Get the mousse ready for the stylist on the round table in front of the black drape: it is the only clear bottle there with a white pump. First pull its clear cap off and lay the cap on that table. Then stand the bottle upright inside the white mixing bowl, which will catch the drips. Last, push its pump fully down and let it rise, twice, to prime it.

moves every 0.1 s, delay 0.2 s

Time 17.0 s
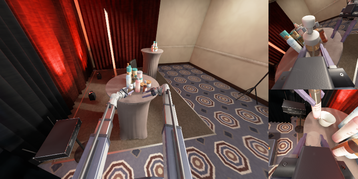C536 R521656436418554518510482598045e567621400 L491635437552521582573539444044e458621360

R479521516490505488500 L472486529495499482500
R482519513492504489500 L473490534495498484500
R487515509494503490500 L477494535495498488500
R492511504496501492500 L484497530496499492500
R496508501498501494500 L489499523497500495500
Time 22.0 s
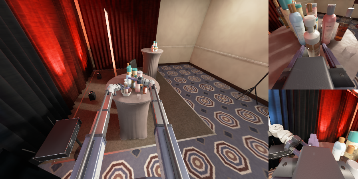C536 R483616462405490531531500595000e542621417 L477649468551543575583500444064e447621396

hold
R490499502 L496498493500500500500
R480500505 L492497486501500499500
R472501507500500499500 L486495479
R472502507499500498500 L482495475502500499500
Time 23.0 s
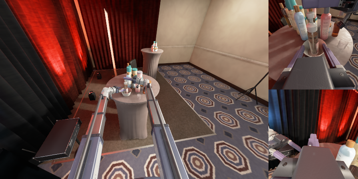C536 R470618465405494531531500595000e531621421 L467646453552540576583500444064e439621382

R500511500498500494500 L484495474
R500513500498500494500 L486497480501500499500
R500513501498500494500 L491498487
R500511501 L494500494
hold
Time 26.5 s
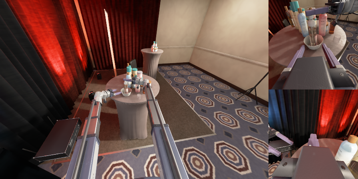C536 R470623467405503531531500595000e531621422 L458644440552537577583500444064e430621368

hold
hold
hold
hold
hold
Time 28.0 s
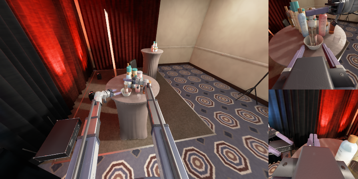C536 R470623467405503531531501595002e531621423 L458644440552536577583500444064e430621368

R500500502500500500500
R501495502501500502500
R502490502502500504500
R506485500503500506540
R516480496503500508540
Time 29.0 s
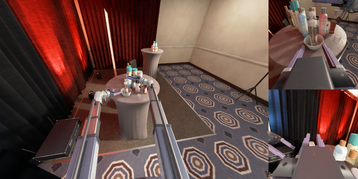C536 R482613463406486531531500595028e539621419 L458645440552537577583500444064e431621367

R532495488
R524496491
R513497495
R504498497500500500500
hold
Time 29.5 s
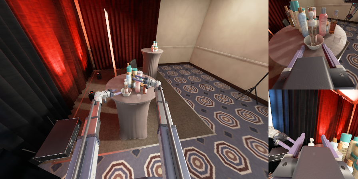C536 R500611457406483531531500595060e555622413 L458645440552537577583500444064e430622367

hold
hold
hold
hold
hold
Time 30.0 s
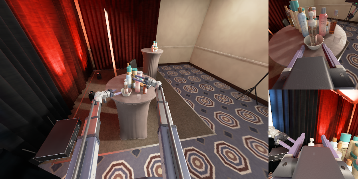C536 R500611457406483531531500595060e556621412 L458645440552537577583500444064e431621367

hold
hold
hold
hold
hold
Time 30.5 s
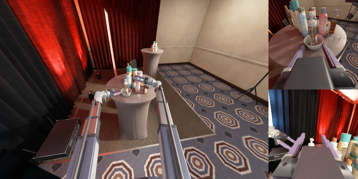C536 R500611457406483531531500595060e556621412 L458645440552537577583500444064e431621367

hold
hold
hold
hold
hold
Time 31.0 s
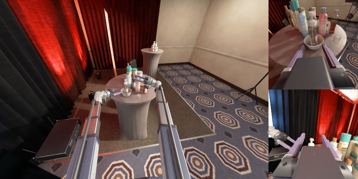C536 R500611457406483531531500595060e556621412 L458645440552537577583500444064e430621367

hold
hold
hold
hold
hold
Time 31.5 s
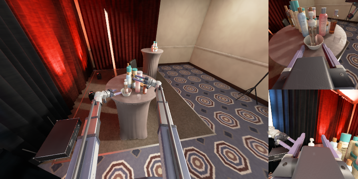C536 R500611457406483531531500595060e556621412 L458645440552537577583500444064e430621367

done
